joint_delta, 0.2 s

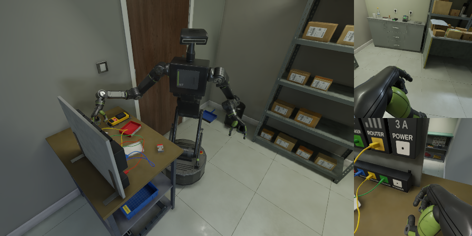R joints 2 41 40 81 65 -75 1, 428 -557 109, 24 50 -83, 90 -44 0, 11, tips 17 28 106, 18 65 107, 7 44 74, -10 40 66, -22 39 60. L joints -26 31 13 143 -8 -84 108, 351 396 140, 66 -7 -75, -11 -99 0, 54, tips 15 0 125, 15 -94 126, 7 -44 74, -10 -40 66, -21 -39 59. Torso joints 458. Base. Camera 1267 158 909, -79 -15 -60, -21 98 3

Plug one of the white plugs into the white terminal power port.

R539545482365584453344501t500500500i500500500m500500499r500500499l500500499 L500500500500500500500501t500500500i500500500m500500500r500500500l500500499 B500500500
